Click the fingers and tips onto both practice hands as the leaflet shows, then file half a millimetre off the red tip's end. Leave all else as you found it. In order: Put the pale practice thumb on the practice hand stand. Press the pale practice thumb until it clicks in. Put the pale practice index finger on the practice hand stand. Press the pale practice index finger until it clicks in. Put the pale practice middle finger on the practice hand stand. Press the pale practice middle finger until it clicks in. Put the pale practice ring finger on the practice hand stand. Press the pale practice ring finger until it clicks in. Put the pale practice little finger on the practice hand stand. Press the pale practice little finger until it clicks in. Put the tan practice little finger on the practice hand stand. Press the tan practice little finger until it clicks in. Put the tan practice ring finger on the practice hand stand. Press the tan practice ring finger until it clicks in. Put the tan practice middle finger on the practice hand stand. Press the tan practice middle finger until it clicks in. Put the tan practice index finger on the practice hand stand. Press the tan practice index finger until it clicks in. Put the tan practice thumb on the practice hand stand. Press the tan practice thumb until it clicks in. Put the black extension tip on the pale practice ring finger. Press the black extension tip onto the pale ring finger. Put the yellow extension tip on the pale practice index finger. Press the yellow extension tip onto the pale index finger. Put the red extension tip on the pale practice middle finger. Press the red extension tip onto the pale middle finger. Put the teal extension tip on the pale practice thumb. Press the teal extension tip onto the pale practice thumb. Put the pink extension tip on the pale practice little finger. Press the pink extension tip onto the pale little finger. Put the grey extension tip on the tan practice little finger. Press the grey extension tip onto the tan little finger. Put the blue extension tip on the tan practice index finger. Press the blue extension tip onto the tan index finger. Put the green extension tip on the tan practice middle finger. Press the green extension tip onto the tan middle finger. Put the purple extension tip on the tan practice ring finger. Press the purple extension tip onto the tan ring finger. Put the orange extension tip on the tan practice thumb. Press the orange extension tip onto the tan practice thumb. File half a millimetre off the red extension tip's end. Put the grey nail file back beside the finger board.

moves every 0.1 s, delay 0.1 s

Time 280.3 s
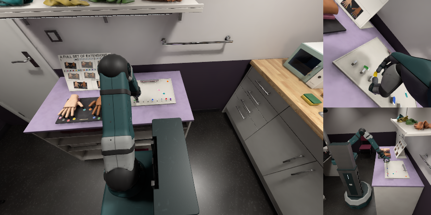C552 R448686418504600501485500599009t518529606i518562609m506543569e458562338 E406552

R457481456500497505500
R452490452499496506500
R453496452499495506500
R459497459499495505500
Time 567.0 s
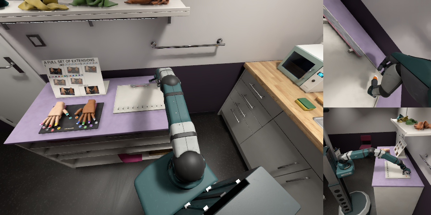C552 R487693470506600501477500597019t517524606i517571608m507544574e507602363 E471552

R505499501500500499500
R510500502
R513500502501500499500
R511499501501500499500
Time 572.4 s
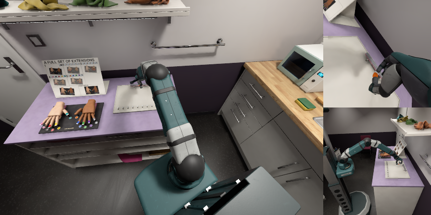C552 R449678446503600502458500591009t517529606i518563608m506544569e491579351 E471552

R435500462499489500500
R436500461499489500500
R436500461500488500500
R437500461500488500500
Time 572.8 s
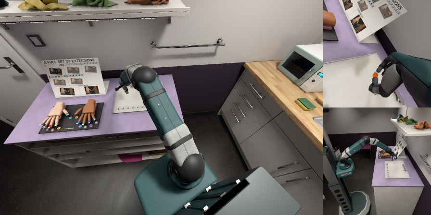C552 R418678428503600502441500580009t517529606i518563608m506544569e477579342 E471552

R443500463500490501500
R456500466500492501500
R487499473
R520499481500501500500
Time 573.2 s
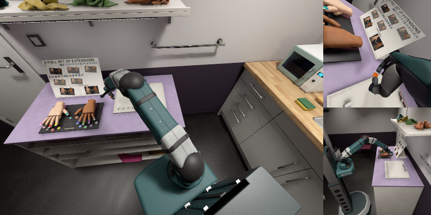C552 R399678415503600503431500572009t517529606i518563608m506544569e470580338 E471552

R548499488500505500500
R565500492500508500500
R572500494499510500500i501497499
R573500495499510500500
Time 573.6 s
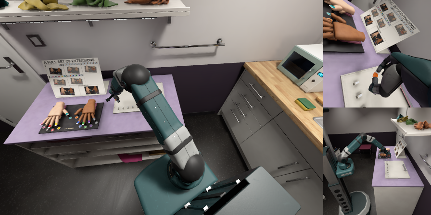C552 R415678408502600503435499576009t517529606i518563608m506544569e478568335 E471552

R574500496500511499500
R576500496499511499500
R577500497499513499500
R577500497500513499500
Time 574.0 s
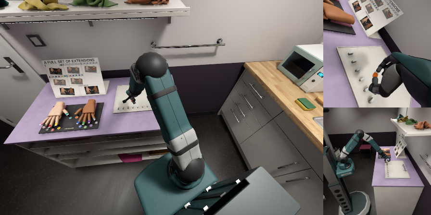C552 R446678406502600502448499585009t518529606i518563608m506544569e491558332 E471552

R577500497500514499500
R577500497499515499500
R577500497499516499500
R578500496500516499500
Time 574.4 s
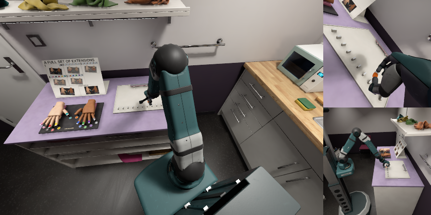C552 R481678403503600501469500595009t518529606i518563608m506544569e507551330 E471552

R579500496500517499500
R579500496500517499500
R579500496500518499500
R579501495499518499500
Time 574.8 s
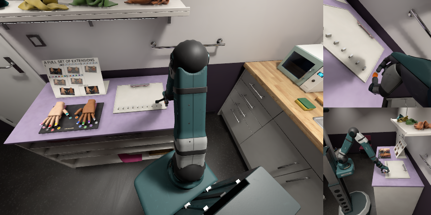C552 R512677401503600501493500600009t518529606i518563608m506544569e520548328 E471552

R579500495500518499500
R579500495500518499500
R575499495500517499500
R569499495500515499500
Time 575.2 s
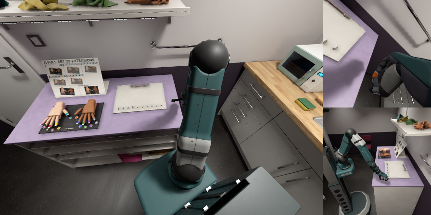C552 R540678399503600500516500599009t518529606i518563608m506544569e529548327 E471552

R558499495500512499500
R549499496500510499500
R542498497500508499500
R537497497500507500500
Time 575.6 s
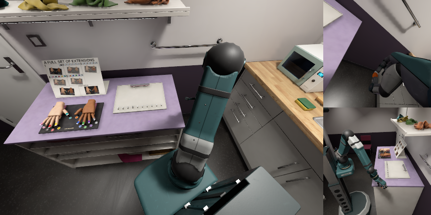C552 R565677397503600499535500594009t518529606i518563608m506544569e539550326 E471552

R534497496500507500500
R531498496500506500500
R524499497500504500500
R516499498500503499500
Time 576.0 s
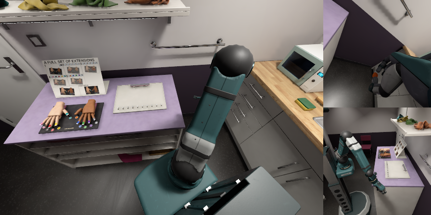C552 R577676396503600498543500590009t518529606i518563608m506544569e543551326 E471552

R508499499
hold
hold
hold
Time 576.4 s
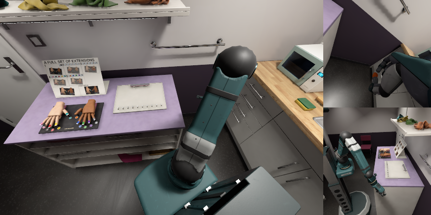C552 R581676396503600499545500589009t518529606i518563608m506544569e545551325 E471552

hold
B500500504
B500500511
B500500521
R499500500 B500500530
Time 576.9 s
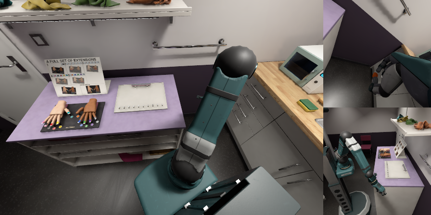C552 R581676396503600499545500589009t518529606i518563608m506544569e545551325 E471552

B500500538
B500500546
R499500500500500500500 B500500553
B500500559
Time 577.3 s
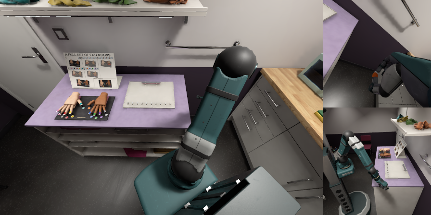C552 R581676396503600499545500589009t518529606i518563608m506544569e546551325 E471552

B500500565
B500500571
R500500501 B500500575
B500500578
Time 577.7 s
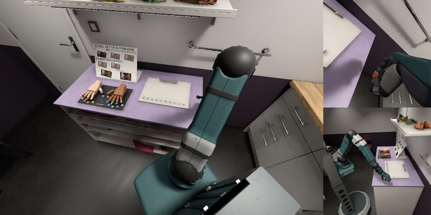C552 R581676396503600499545500589009t518529606i518563608m506544569e546551325 E471552

R499500500 B500500580
B500500582
B500500583
B500500583
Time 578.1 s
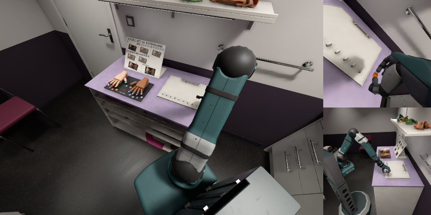C552 R581676396503600499545500589009t518529606i518563608m506544569e546551325 E471552

B500500582
B500500580
B500500577
B500500572
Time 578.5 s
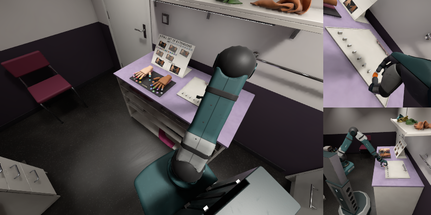C552 R581676396503600499545500589009t518529606i518563608m506544569e546551325 E471552

B500500568
B500500563
R500500500 B500500556
B500500549
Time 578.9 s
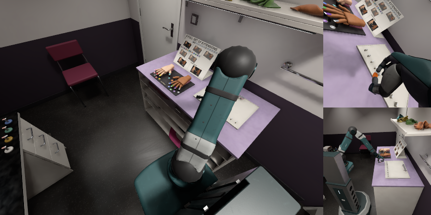C552 R581676396503600499545500589009t518529606i518563608m506544569e546551325 E471552

B500500542
B500500534
R500500500 B500500525
R501500500 B500500516
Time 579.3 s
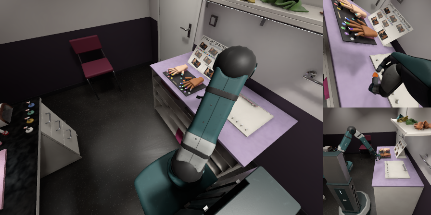C552 R581676396503600499545500589009t518529606i518563608m506544569e545551325 E471552

B500500508
B502500502
R500499500 B506500500
B511500499
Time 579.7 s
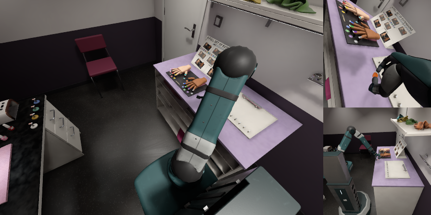C552 R581676396503600499545500589009t518529606i518563608m506544569e545551325 E471552

B516500500
B522500500
B527500500
B532500499
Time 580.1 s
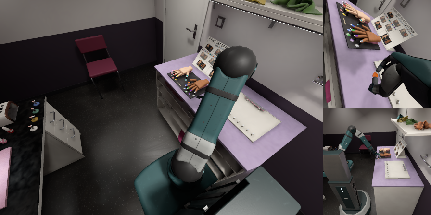C552 R581676396503600499545500589009t518529606i518563608m506544569e545551325 E471552

B537500500
B541500500
B545500500
B550500500
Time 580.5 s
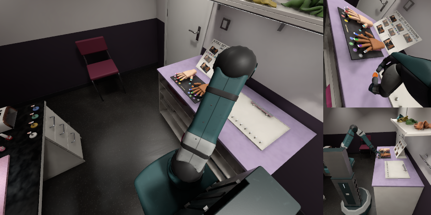C552 R581676396503600499545500589009t518529606i518563608m506544569e545551325 E471552

B554500500
B557500500
B561500500
B564500500
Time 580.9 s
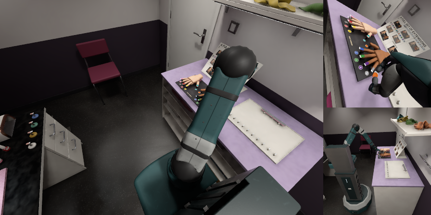C552 R581676396503600499545500589009t518529606i518563608m506544569e546551323 E471552

B566500499
B569500499
B571500500
B572500500
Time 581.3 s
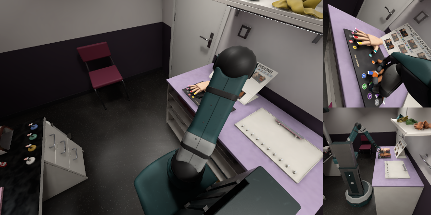C552 R581676396503600499545500589009t518529606i518563608m506544569e545551325 E471552

B574500500
B575500500
B575500500
B575500500
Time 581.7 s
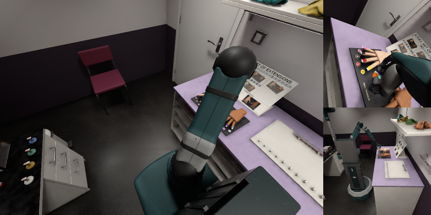C552 R581676396503600499545500589009t518529606i518563608m506544569e547551322 E471552

B575500500
B574500500
B573500500
B571500500
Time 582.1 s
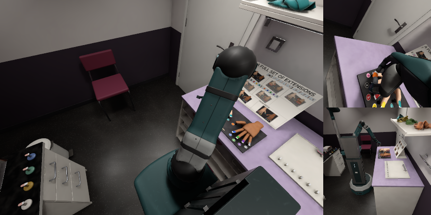C552 R581676396503600499545500589009t518529606i518563608m506544569e547551322 E471552

B570500499
B568500499
B566500500
B562500500
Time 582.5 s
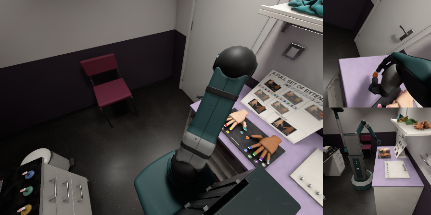C552 R581676396503600499545500589009t518529606i518563608m506544569e547551322 E471552

B559500500
B556500500
B552500500
B547500500
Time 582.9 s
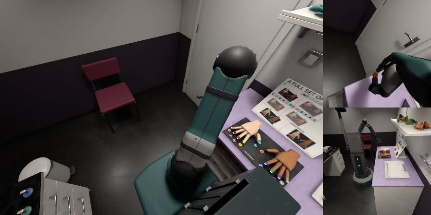C552 R581676396503600498545500589009t518529606i518563608m506544569e546551323 E471552

B544500500
B539500500
B534500500
B529500500
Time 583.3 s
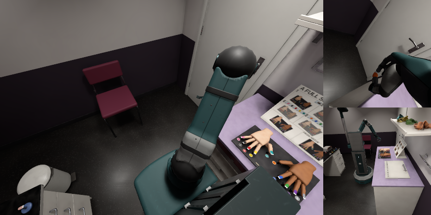C552 R581676396503600498545500589009t518529606i518563608m506544569e546551323 E471552

B525500500
B520500500
B514500500
B508500500
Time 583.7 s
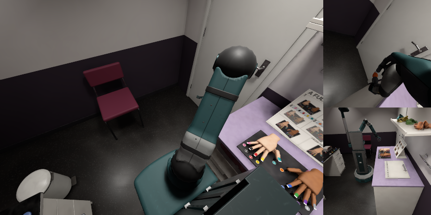C552 R581676396503600498545500589009t518529606i518563608m506544569e545551325 E471552

hold
B501500495
B500500487
B500500478
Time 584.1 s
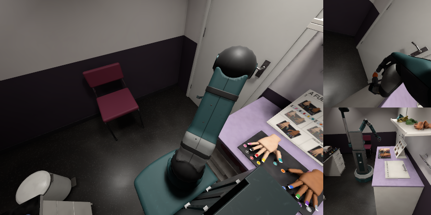C552 R581676396503600499545500589009t518529606i518563608m506544569e545551325 E471552

R501500500 B500500470
B500500461
B500500452
B500500445
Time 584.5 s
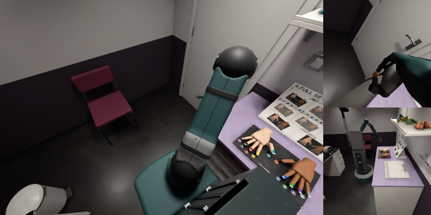C552 R581676396503600498545500589009t518529606i518563608m506544569e544551326 E471552

R501500499 B500500439
B500500434
B500500429
B500500424
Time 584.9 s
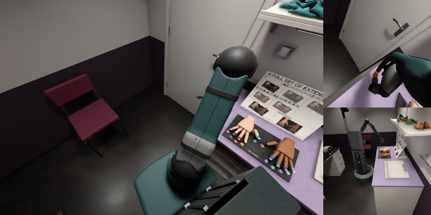C552 R582676396503600498546500589009t518529606i518563608m506544569e543551326 E471552

B500500421
B500500419
B500500418
B500500417
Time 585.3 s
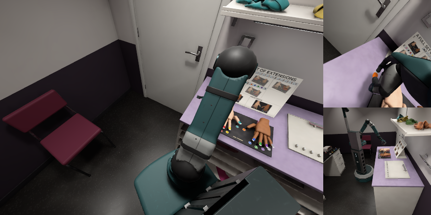C552 R582676396503600498546500589009t518529606i518563608m506544569e543551326 E471552

B500500418
B500500420
B500500422
B500500426
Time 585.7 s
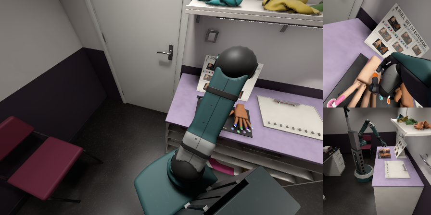C552 R582676396503600498546500589009t518529606i518563608m506544569e543551326 E471552

B500500431
R500500500500500500500 B500500437
B500500443
B500500450
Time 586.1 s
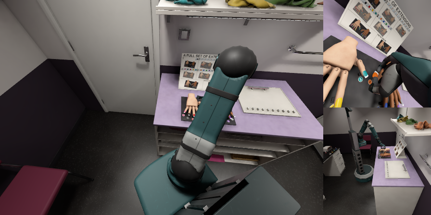C552 R581676396503600498546500589009t518529606i518563608m506544569e544551326 E471552

R500500500 B500500458
B500500466
B500500475
R500500500 B500500484
